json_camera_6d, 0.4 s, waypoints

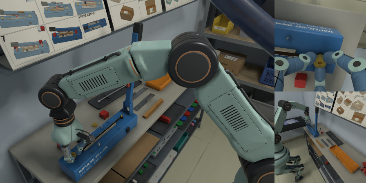R -215 208 681, -2 83 56, -83 30 -46, 14, tips 0 -16 146, 12 7 147, -13 7 146. Base. Camera 1489, 1 -82 -57
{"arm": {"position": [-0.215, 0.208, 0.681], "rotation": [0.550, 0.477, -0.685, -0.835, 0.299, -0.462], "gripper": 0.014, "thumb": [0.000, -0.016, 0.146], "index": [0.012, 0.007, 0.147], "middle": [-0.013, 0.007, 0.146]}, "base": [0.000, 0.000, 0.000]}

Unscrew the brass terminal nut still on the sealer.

{"arm": {"position": [-0.215, 0.207, 0.682], "rotation": [0.999, 0.033, -0.030, -0.043, 0.563, -0.825], "gripper": 0.000, "thumb": [0.000, -0.001, 0.138], "index": [-0.009, -0.003, 0.133], "middle": [0.008, -0.004, 0.133]}, "base": [0.000, 0.000, 0.000]}
